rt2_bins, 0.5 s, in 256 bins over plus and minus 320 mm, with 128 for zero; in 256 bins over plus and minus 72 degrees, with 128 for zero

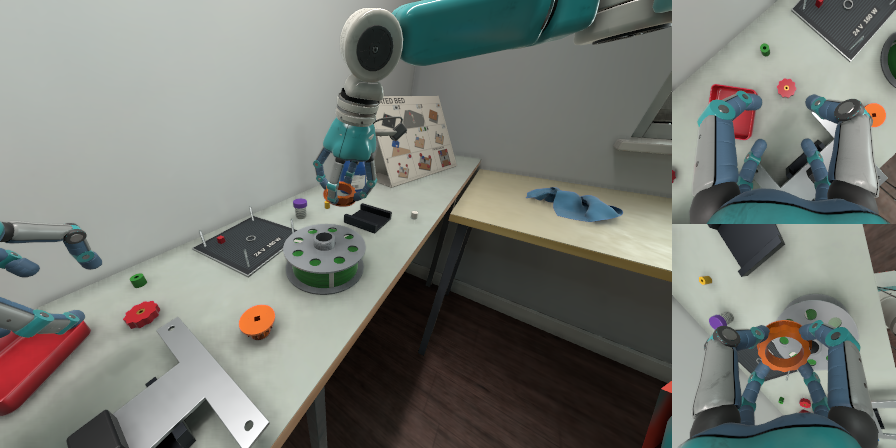R 485 -267 1083, 27 0 -96, -56 82 -15, 47, tips 0 -29 122, 30 0 123, 0 31 122, -31 0 122. L 439 112 1069, 48 -18 -86, 33 -87 37, 65, tips 0 39 123, 40 0 123, 0 -39 123, -39 0 124. Base. Head -32 30. Camera 153 -48 1239, 73 -46 -50, -53 -85 0

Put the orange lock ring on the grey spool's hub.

0 125 136 121 119 141 186 189 128 128 128 128 128 128 128 128 128 128 128 128 128 128 128 128 128 128 122 128 128 128 128 128 128 128 128 128 128 128 128 128 128 128 128 128
